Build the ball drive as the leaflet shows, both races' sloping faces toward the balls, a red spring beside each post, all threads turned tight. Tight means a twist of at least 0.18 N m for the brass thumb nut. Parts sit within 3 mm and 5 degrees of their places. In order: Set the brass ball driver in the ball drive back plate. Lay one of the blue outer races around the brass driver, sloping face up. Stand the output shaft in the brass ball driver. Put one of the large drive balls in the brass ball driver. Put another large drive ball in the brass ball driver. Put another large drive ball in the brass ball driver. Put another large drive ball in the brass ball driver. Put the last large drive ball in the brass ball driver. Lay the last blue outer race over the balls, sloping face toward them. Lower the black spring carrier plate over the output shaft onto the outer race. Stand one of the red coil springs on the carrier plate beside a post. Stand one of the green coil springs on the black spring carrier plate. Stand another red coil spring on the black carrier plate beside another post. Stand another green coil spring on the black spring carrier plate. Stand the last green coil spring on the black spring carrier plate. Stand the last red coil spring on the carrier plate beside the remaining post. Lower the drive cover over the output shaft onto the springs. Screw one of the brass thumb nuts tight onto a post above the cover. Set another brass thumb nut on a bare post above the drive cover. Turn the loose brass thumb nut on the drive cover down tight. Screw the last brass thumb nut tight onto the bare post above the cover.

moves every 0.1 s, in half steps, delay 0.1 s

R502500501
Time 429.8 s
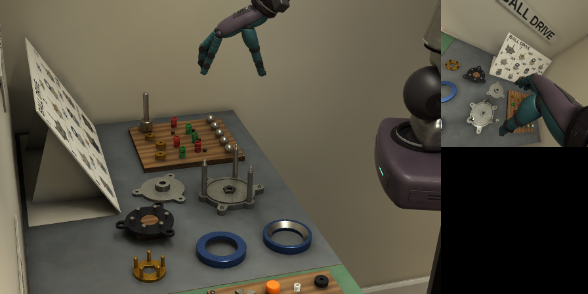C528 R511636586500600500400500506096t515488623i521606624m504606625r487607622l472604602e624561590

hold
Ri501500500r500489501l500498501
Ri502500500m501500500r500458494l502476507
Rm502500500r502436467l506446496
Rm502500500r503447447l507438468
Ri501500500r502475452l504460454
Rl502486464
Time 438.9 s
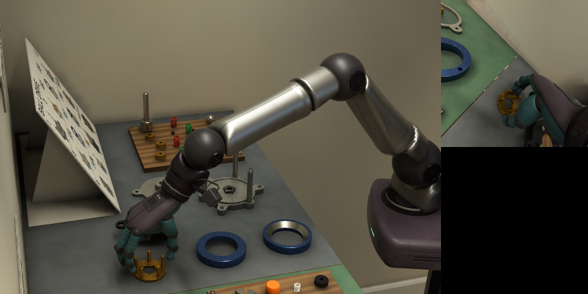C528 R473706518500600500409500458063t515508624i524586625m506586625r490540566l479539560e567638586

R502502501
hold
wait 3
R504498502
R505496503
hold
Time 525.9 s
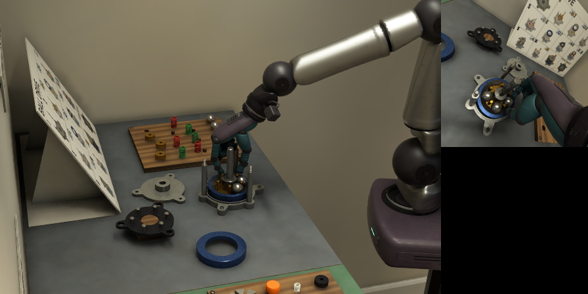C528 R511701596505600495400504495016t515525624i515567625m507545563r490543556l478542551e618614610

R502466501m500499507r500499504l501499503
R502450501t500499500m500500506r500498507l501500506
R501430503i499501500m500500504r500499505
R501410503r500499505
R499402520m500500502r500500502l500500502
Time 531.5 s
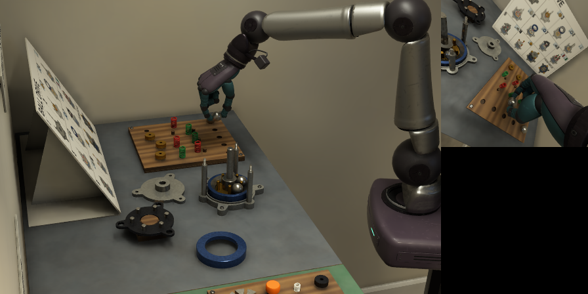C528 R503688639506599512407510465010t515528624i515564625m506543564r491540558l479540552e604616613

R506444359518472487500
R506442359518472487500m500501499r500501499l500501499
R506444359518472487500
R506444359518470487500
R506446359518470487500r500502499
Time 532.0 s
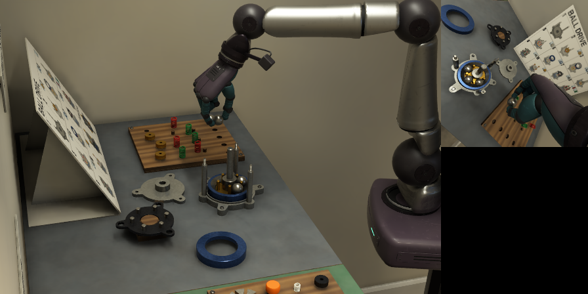C528 R504677611511596527417524449011t515528624i515564625m506545562r490542556l478542551e607615609

R507452357518470487500
R506466359518472487500
R506510377515476490500
R505558403511480492500
R504602441507488495500
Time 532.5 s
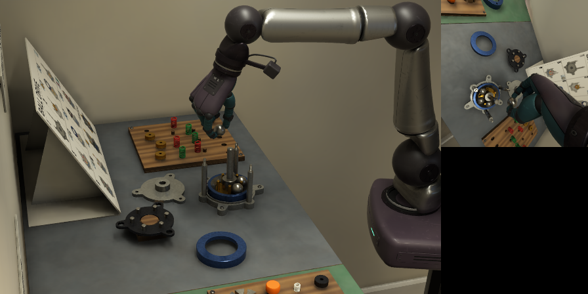C528 R505673582513590541432538438011t515528624i515564625m506545562r490543556l478542551e600617603

R503624472
R505616491
R504598500
R504574502
R501556503
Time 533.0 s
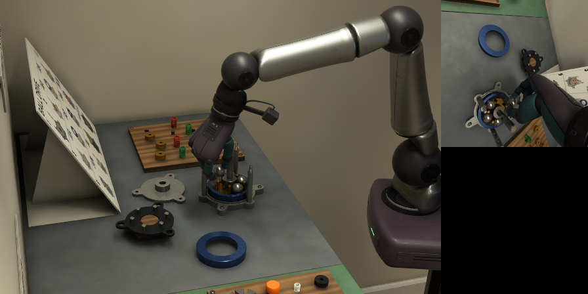C528 R505693578513589543434540437011t515529624i515564625m506545562r490543556l478542551e597618602

R501540503
R501528503
R502516501
hold
hold
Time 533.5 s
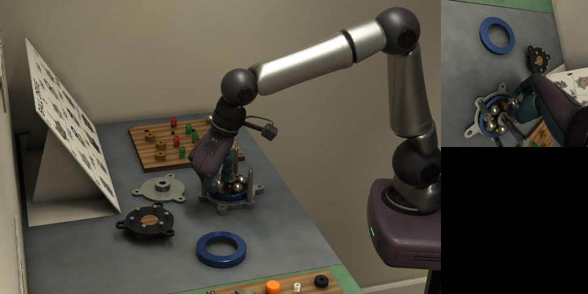C528 R505700578513589543434540437011t515529624i515564625m506545562r490543556l478542551e595619601

hold
hold
Rt500504499i500496499
Rt499500500i500499500
Rt500498500i500502500
Rt500497500i500503500
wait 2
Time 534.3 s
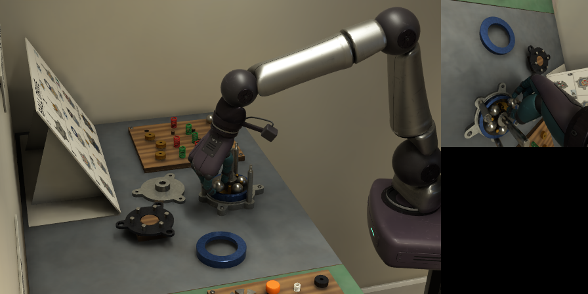C528 R505701578513589543434540437014t515526624i515566625m506545562r490543556l478542551e595619601

R504492502
R504480502i500501500m500499505r500499502l500499501
R503464504m500499506r500498506l501498505
R501450503i500501500r500498504l500498504
R501430503t500499500i500501500m500500503r500498507l501499506
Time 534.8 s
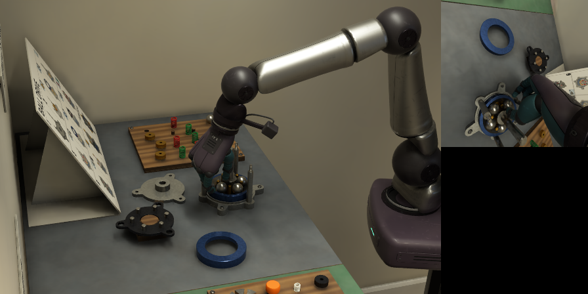C528 R505698578513589543434540437016t515525624i515568625m506544566r490542558l478541552e596618602

R502412501m500500502l500499504
R502396514499502502500m500500502r500499505l501500504
R501392537496506503500m500500502r500500502l500500502
R498410569493512505500m500500502
R496442602489518508500m500500502r500500501l500500501
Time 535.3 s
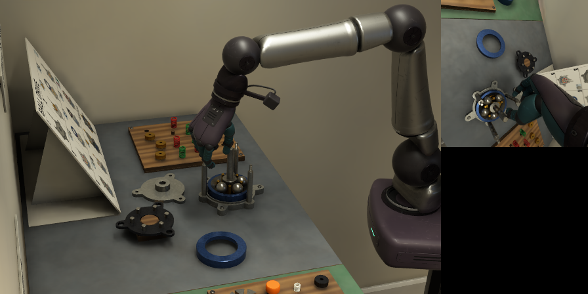C528 R505681580513590542433539437017t515525624i515570625m506544570r490540565l479539559e599617603

R496474624485522510500m500500502
R496496638483524511500m500500502
R496504642483526511500m500500502
R496508645483526511500m500500502
R495510644485526512500m500500502
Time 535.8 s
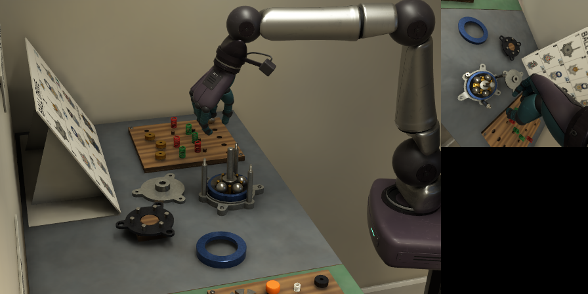C528 R503675603512594532422529444017t515524624i515570625m506543572r490540566l479539560e605616608

R495510644485526512500
R496512645485526512500
R497512643485526512500e481504515
R497512643483526511500
R496512642483524511500
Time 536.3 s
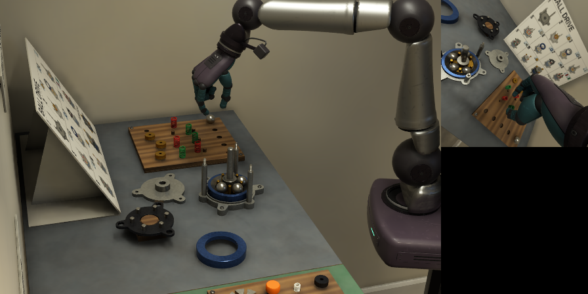C528 R502678631509598519411517457017t515524624i515570625m506543574r490540566l479539560e604616612

R496514642485524512500
R496520642485524512500
R497536636485524510500
R498556625485522510500
R499570601488518510500
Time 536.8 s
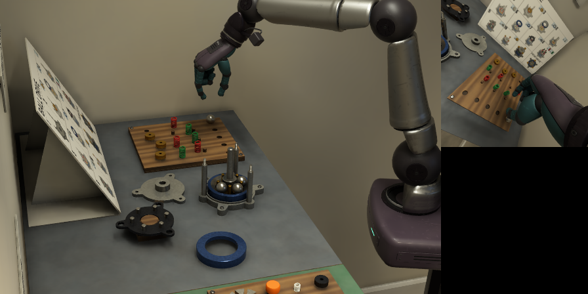C528 R500682658504600506404506471017t515524624i515570625m506543574r490540566l479539560e596618618

R500574570492514507500
R501568541
R501556521
R502540510
R503524504
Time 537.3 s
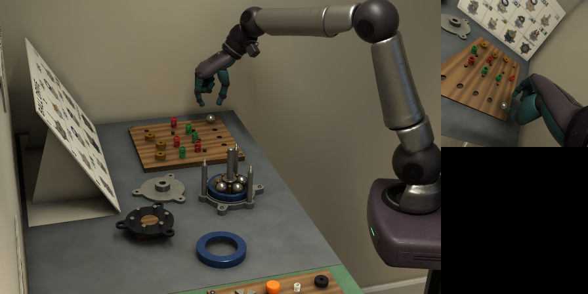C528 R499696672500600500402500480017t515524624i515570625m506543574r490540566l479539560e589622626

hold
hold
hold
hold
hold
R502512496500502500500t500497500i500502500
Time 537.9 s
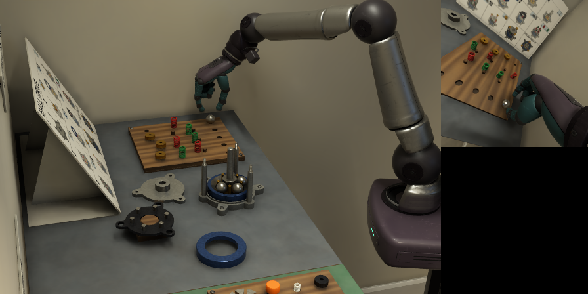C528 R499698673500600500402500480017t515524624i515570625m506543574r490540566l479539560e589622626

R503526495
R503534495
R502534496
R501528498
R503522499
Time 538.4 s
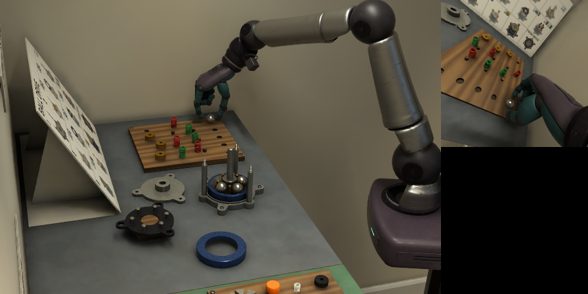C528 R499704672500600500402500481021t514522624i515572625m506543574r490540566l479539560e588622626

hold
hold
hold
R500500500
hold
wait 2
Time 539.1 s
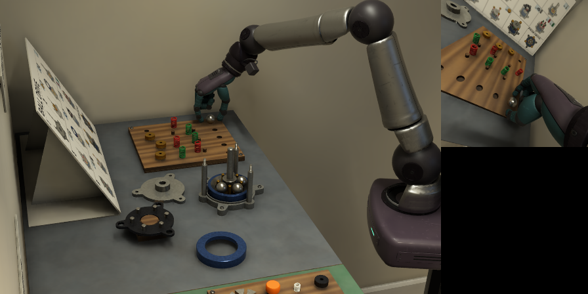C528 R499706672500600500402500481021t514522624i515572625m506543574r490540566l479539560e588623627

hold
Rt500512500i500489500
Rt501504500i500497500m500500499r500500499
Ri500497500m499500500r499500500
Rt500499500i500498500
Rt500505499i500493499m500500499r500500499l500500499
Rt501509499i501489498m501500497r500500497l501500497
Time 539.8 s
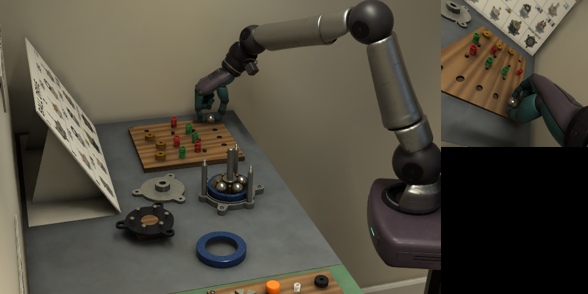C528 R499706672500600500402500481014t515526624i515567625m506543574r490540566l478539560e588623627

Rt501509498
Rm500500497r500500497
R503492499t500508498m500500497r500500497l501500498
R504480497m500500497l501500498
R503466490500502500500m500500497r500500497l500500498
